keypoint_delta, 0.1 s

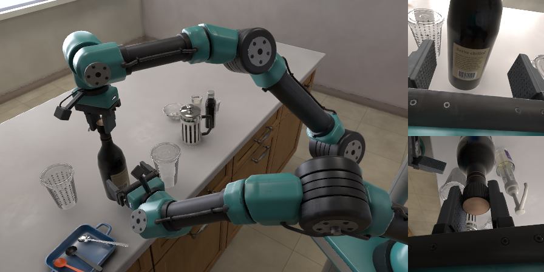R -253 469 651, 1 100 0, -96 1 28, 31. L -201 614 607, -69 0 72, 72 0 69, 94. Camera 783, 0 61 79, 100 -1 0

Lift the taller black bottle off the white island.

R500497500470500509530500492 L500500500
